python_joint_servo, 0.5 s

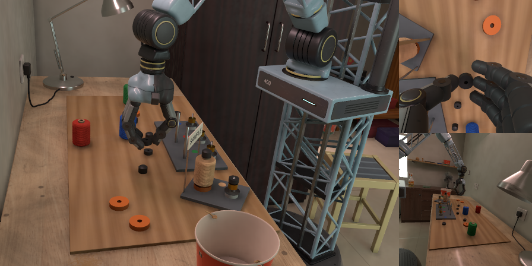R joints -14 35 -5 102 4 43 30, 722 120 152, 1 0 -100, 92 -38 1, 22, tips 0 -23 175, 30 18 177, 0 22 178, -30 19 177. Torso joints 527. Camera 1171 1009 623, -52 -75 -41, -85 52 11
arm.servo_j([-0.238, 0.606, -0.080, 1.776, 0.070, 0.747, 0.516])
arm.gripper.move(0.022)
arm.move_thumb(0.000, -0.023, 0.175)
arm.move_index(0.030, 0.018, 0.177)
arm.move_middle(0.000, 0.022, 0.178)
arm.move_ring(-0.030, 0.019, 0.177)
torso.move(0.527)

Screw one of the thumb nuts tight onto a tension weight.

arm.servo_j([-0.166, 0.415, 0.008, 2.002, 0.001, 0.722, 0.200])
arm.gripper.move(0.008)
arm.move_thumb(0.000, -0.020, 0.174)
arm.move_index(0.030, 0.019, 0.177)
arm.move_middle(0.000, 0.018, 0.176)
arm.move_ring(-0.030, 0.020, 0.177)
